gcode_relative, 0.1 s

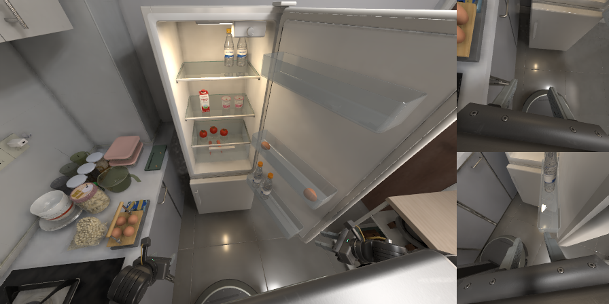R 255 -433 278, 53 35 -77, 52 -85 -3, 44. L 319 206 262, 48 -10 -87, -25 -97 -2, 63. Base. Camera 130 -16 975, 70 -14 -70, -19 -98 0

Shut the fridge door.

T1 G91 G1 X1.7 Y-25.3 Z10.9 A2.9 B-1.7 C3.0 S44.1
